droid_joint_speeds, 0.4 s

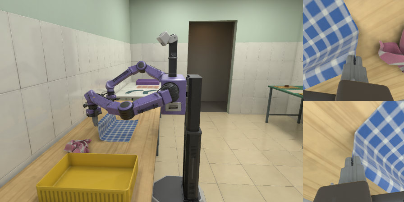R joints 122 19 20 73 -9 -69 158, 595 -258 123, -5 7 -100, -79 60 8, 2. L joints 70 28 116 72 -64 -124 -140, 594 169 122, -6 -6 -100, 65 75 -9, 2. Torso joints 732. Base. Camera 89 1448 616, 8 -97 -24, -100 -8 -1

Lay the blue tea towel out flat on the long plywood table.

[-0.51, -0.24, -0.02, -0.67, 0.08, 0.03, 0.06, 0.96, 0.02, -0.36, -0.09, -0.71, -0.50, 0.49, -0.41, 1.00, 0.000, 0.000, 0.000, 0.000]
